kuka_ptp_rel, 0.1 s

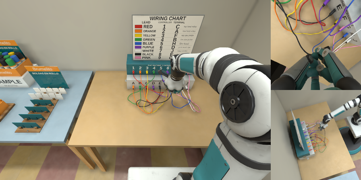R joints 2 5 115 -6 48 99, 552 -34 1007, 20 -9 -98, -13 -99 6, 16, tips 0 25 104, 10 -5 149, 6 11 148, 4 -11 125, 23 10 79. Torso joints 608. Base. Head 0 45. Camera 23 187 1557, 71 0 -71, 0 -100 0

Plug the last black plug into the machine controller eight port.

PTP_REL {A1 0.98, A2 0.51, A3 -0.42, A4 -0.30, A5 -0.26, A6 0.35}
GRIP(22.0)
